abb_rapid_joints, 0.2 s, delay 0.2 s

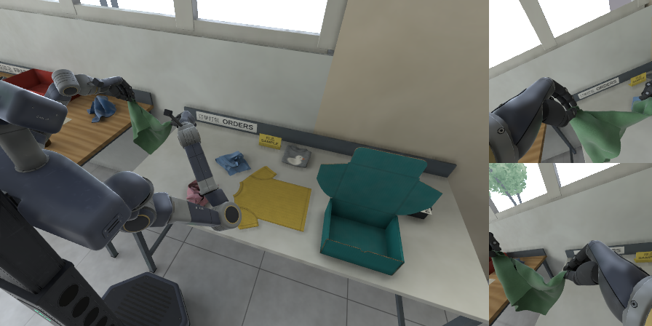R joints 45 61 -56 111 55 -55 69, 542 -52 338, 23 82 -52, 96 -11 26, 0, tips 15 40 126, 21 51 126, 4 49 126, -13 47 121, -28 49 110. L joints 42 87 -43 109 56 -89 55, 530 137 416, 40 -30 -86, -91 -4 -41, 0, tips 15 -41 122, 21 -55 124, 4 -55 125, -13 -51 122, -28 -53 109. Torso joints 546. Base. Camera -229 -618 923, 72 23 -66, 33 -94 4
T_ROB_R: MoveAbsJ [45.1,61.1,-56.2,111.2,54.9,-55.2,68.7], vmax, fine, tool0;
T_ROB_R: g_MoveTo 0.0;
T_ROB_R: Set_thumb [14.7,39.6,125.7];
T_ROB_R: Set_index [21.4,50.7,125.7];
T_ROB_R: Set_middle [3.5,49.2,125.6];
T_ROB_R: Set_ring [-12.8,46.9,121.2];
T_ROB_R: Set_little [-27.7,49.1,109.6];
T_ROB_L: MoveAbsJ [41.7,86.9,-42.7,108.9,55.5,-89.0,55.3], vmax, fine, tool0;
T_ROB_L: g_MoveTo 0.0;
T_ROB_L: Set_thumb [14.9,-40.9,122.5];
T_ROB_L: Set_index [21.3,-54.6,124.2];
T_ROB_L: Set_middle [4.2,-54.8,124.8];
T_ROB_L: Set_ring [-12.7,-50.9,122.0];
T_ROB_L: Set_little [-27.8,-53.4,109.2];
Set_torso [545.8];
Set_base [0.0,0.0,0.0];

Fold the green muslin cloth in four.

T_ROB_R: MoveAbsJ [43.9,73.6,-51.4,108.3,62.4,-60.3,65.1], vmax, fine, tool0;
T_ROB_R: Set_thumb [16.1,53.5,121.0];
T_ROB_R: Set_index [20.4,43.3,122.9];
T_ROB_R: Set_middle [3.9,46.4,124.3];
T_ROB_R: Set_ring [-12.7,47.4,121.6];
T_ROB_R: Set_little [-27.6,49.7,109.5];
T_ROB_L: MoveAbsJ [45.0,80.8,-40.9,110.0,58.1,-84.4,50.7], vmax, fine, tool0;
T_ROB_L: Set_thumb [15.3,-43.9,121.5];
T_ROB_L: Set_index [21.1,-52.1,123.3];
T_ROB_L: Set_middle [4.2,-54.0,124.5];
T_ROB_L: Set_ring [-12.7,-51.3,122.0];
T_ROB_L: Set_little [-27.6,-53.9,109.2];
